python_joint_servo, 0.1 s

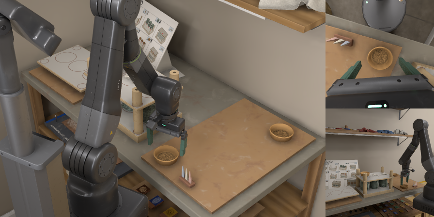R joints 4 28 120 0 33 -4, 363 -84 69, 0 0 -100, -1 100 0, 110. Torso joints 498. Base. Camera -771 -671 1142, 72 38 -58, 47 -88 1
arm.servo_j([0.061, 0.483, 2.089, 0.001, 0.573, -0.071])
arm.gripper.move(0.110)
torso.move(0.498)
base.move(0.000, 0.000, 0.000)

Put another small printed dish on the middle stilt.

arm.servo_j([0.057, 0.531, 2.097, 0.002, 0.516, -0.067])
